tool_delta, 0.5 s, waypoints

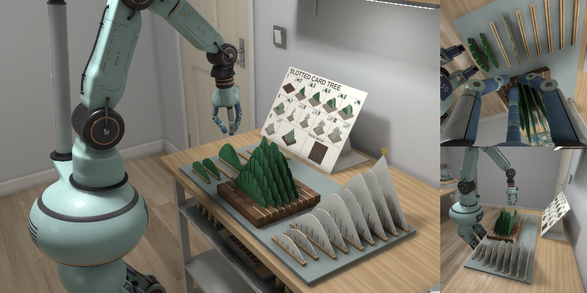R 2 613 1409, 6 100 -3, 94 -7 -33, 19, tips 0 -18 147, 15 9 147, -15 9 147. Base. Camera 797, -2 43 90, 100 5 0

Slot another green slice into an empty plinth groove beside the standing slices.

R542478544508501521499t500500500i500500500m500500500 B500500500
